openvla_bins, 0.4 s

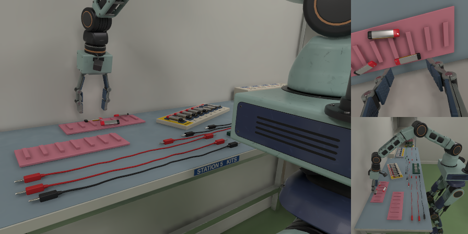R -283 -40 913, -18 89 43, -79 13 -60, 72. Base. Camera 284, 4 -96 -27

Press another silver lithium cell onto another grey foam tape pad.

126 140 134 128 128 128 133 128 128 128
